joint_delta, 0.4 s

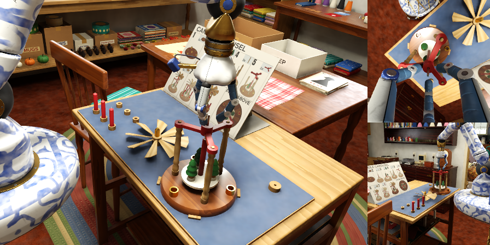R joints -14 26 -41 96 17 65 -60, 496 -135 234, -1 -1 -100, 87 49 -2, 35, tips 0 -25 146, 22 13 146, -22 13 146. Torso joints 519. Base. Camera 82 -640 606, 48 70 -52, 85 -52 9

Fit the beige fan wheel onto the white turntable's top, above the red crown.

R439452493474464561603485t500505499i494496498m505497498 B500500500
